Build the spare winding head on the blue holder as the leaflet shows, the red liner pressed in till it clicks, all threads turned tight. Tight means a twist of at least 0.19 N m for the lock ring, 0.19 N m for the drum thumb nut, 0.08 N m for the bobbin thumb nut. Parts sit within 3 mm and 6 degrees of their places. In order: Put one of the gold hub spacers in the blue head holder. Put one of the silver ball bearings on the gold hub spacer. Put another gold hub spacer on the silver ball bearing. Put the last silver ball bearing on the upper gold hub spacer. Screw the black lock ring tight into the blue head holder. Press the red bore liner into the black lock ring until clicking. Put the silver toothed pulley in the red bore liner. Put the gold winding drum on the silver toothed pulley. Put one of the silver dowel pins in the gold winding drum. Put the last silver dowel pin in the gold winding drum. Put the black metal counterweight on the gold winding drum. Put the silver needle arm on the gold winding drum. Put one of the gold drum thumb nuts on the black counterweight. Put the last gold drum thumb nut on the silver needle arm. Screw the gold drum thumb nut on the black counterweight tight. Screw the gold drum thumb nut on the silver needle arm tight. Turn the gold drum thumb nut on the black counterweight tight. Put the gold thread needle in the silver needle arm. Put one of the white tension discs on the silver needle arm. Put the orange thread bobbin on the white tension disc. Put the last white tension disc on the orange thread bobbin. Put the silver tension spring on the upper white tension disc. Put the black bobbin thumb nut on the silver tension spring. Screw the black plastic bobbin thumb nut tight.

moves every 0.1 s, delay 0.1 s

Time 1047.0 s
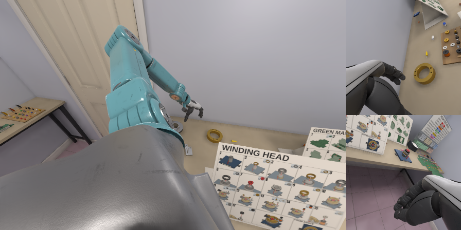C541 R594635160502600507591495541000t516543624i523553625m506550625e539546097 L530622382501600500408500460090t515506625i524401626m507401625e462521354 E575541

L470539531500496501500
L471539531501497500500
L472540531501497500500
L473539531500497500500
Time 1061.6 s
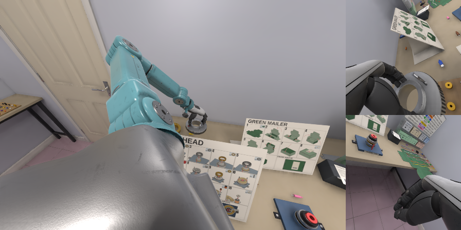C541 R594636160502600507591495541000t516543624i523553625m506550625e539546097 L536621369500600500403500475066t515493625i524412626m506411625e459525354 E575541

B546476501
B541479500
B535482500
B527486500
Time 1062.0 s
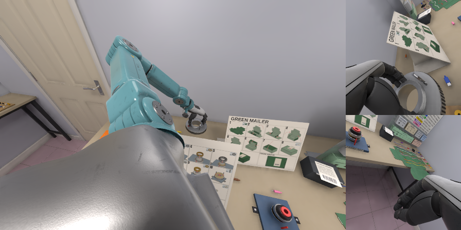C541 R594636160502600507591495541000t516543624i523553625m506550625e539546097 L536621369500600500403500475066t515493625i524412626m506411625e459525354 E575541

B519490500
B511494500
hold
hold
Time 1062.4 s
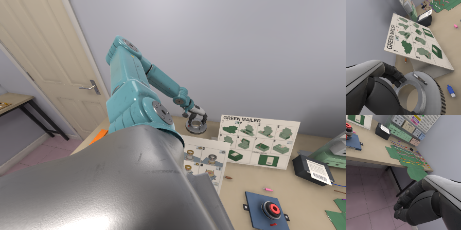C541 R594636160502600507591495541000t516543624i523553625m506550625e539546097 L536621369500600500403500475066t515493625i524412626m506411625e459525354 E575541

L502495497500499500500t501468495i497518499m501516498 B500500500
L508492492500497500500
L517486486500494500500
L523482481500492500500
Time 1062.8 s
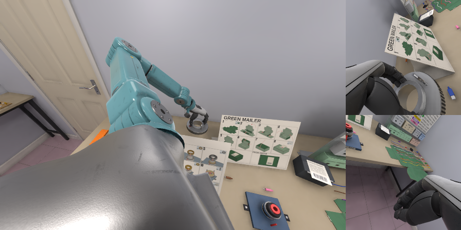C541 R594635160502600507591495541000t516543624i523553625m506550625e539546096 L540618366500600500404499471066t515493625i523412626m507411625e459527354 E575541

L527477477500490500500
L531474473500488500500
L533472472501487499500
L533472471501488499500
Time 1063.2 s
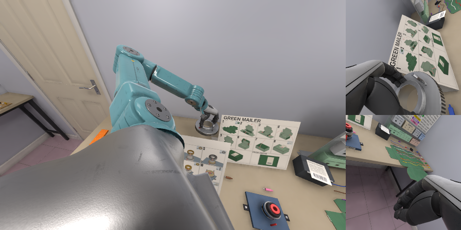C541 R594635160502600507591495541000t516543624i523553625m506550625e539546096 L552609355500600500410500455066t515493625i523412626m507411625e463533357 E575541

L533472472500488500500
L533473472500487500500
L533475471500487500500
L533478471500487500500
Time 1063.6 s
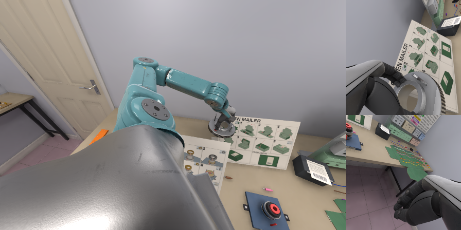C541 R594635160502600507591495541000t516543624i523553625m506550625e539546096 L566598343500600500420500440066t515493625i523412626m507411625e480543360 E575541

L532486471500486500500
L531495471500484500500e562522492
L530506470500483500500e561523486
L529515469501482500500e560524479
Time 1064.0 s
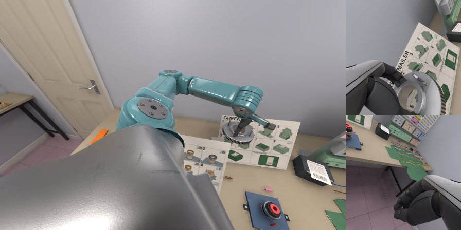C541 R594635160502600507591495541000t516543624i523553625m506550625e539546096 L579596331500600499436500423066t515493625i523412626m507411625e505553357 E575541

L528522468501480500500e558525473
L529524468501480500500e554524468
L529525468500480500500e549521464
L528525468500481500500e546511463
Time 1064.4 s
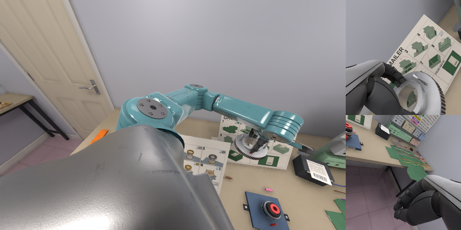C541 R594635160502600507591495541000t516543624i523553625m506550625e539546097 L591607318500600500461500408066t515493625i523412626m507411625e528564344 E575541

L526525467500483500500e543500464
L523524466500486500500e539494464
L519525465500490499500e533493465
L516525464500495499500t503468495m500516497e526501465
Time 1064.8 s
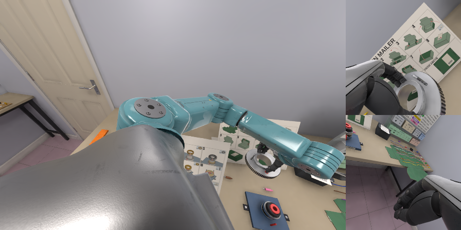C541 R594636160502600507591495541000t516543624i523553625m506550625e539546097 L601619304499600500481500402066t515493625i523412626m507411625e544563328 E575541

L513526462e520510464
L511527460500501500500e516514463
L511526460500502499500e513514462
L510525461500502499500e510514461
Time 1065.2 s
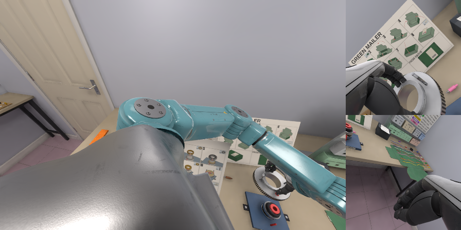C541 R594636160502600507591495541000t516543624i523553625m506550625e539546097 L606630287500600500482500402066t516493625i523412626m507412625e551568312 E575541

L509523465500502499500e508512462
L507520470500502500500e506509466
L505513478
L503508486
